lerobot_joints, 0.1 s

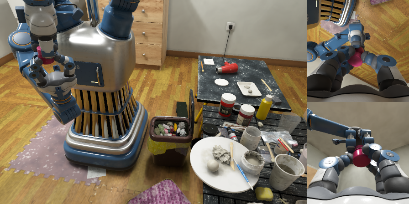R joints 6 112 49 53 -92 -106 65, 531 120 537, 19 13 97, 56 -83 0, 18, tips 0 -19 114, 23 17 114, -15 27 118. L joints 28 60 75 71 -59 97 -105, 539 128 575, -13 -21 -97, 80 55 -22, 13, tips 0 18 113, 15 -14 115, -26 -21 116. Torso joints 13. Camera 984 480 777, -80 -14 -59, -18 98 1
{"right_j1.pos": 5.8, "right_j2.pos": 112.4, "right_j3.pos": 49.4, "right_j4.pos": 52.9, "right_j5.pos": -92.2, "right_j6.pos": -106.4, "right_j7.pos": 65.0, "right_grip.pos": 16, "right_thumb_x.pos": 0.0, "right_thumb_y.pos": -19.3, "right_thumb_z.pos": 113.9, "right_index_x.pos": 23.4, "right_index_y.pos": 16.6, "right_index_z.pos": 114.3, "right_middle_x.pos": -15.2, "right_middle_y.pos": 26.7, "right_middle_z.pos": 118.3, "left_j1.pos": 27.9, "left_j2.pos": 60.2, "left_j3.pos": 74.6, "left_j4.pos": 71.2, "left_j5.pos": -58.6, "left_j6.pos": 97.4, "left_j7.pos": -105.5, "left_grip.pos": 11, "left_thumb_x.pos": 0.0, "left_thumb_y.pos": 17.8, "left_thumb_z.pos": 113.0, "left_index_x.pos": 15.0, "left_index_y.pos": -14.5, "left_index_z.pos": 115.1, "left_middle_x.pos": -25.7, "left_middle_y.pos": -20.7, "left_middle_z.pos": 116.3, "t1.pos": 13.0}

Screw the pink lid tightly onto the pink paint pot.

{"right_j1.pos": 5.8, "right_j2.pos": 112.3, "right_j3.pos": 49.2, "right_j4.pos": 53.2, "right_j5.pos": -92.5, "right_j6.pos": -106.4, "right_j7.pos": 65.5, "right_grip.pos": 3, "right_thumb_x.pos": 0.0, "right_thumb_y.pos": -3.1, "right_thumb_z.pos": 103.4, "right_index_x.pos": 15.0, "right_index_y.pos": 5.6, "right_index_z.pos": 108.8, "right_middle_x.pos": -15.3, "right_middle_y.pos": 4.9, "right_middle_z.pos": 107.7, "left_j1.pos": 27.8, "left_j2.pos": 60.2, "left_j3.pos": 74.5, "left_j4.pos": 71.1, "left_j5.pos": -58.6, "left_j6.pos": 97.4, "left_j7.pos": -105.6, "left_grip.pos": 0, "left_thumb_x.pos": -2.0, "left_thumb_y.pos": 4.8, "left_thumb_z.pos": 105.0, "left_index_x.pos": 3.4, "left_index_y.pos": -4.4, "left_index_z.pos": 108.0, "left_middle_x.pos": 1.5, "left_middle_y.pos": -0.7, "left_middle_z.pos": 101.3, "t1.pos": 13.0}
